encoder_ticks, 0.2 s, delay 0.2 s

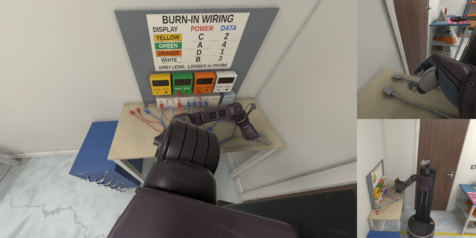R joints 17 41 147 87 88 65 -56, -270 -463 61, -67 -21 -71, -31 95 0, 15, tips 13 20 104, 13 58 106, 5 36 62, -8 34 55, -18 33 50. Torso joints 692. Base. Head -78 52. Camera 65 -77 606, 13 -60 -79, -98 -21 0
2237,2517,3716,3037,3052,2791,1412,15,13,20,104,13,58,106,5,36,62,-8,34,55,-18,33,50,692,0,0,2048,1161,2641

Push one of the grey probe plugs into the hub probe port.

2057,2428,3715,2936,3203,2869,1447,14,13,20,104,13,59,106,5,36,62,-8,34,55,-17,33,50,691,0,0,2048,1161,2641
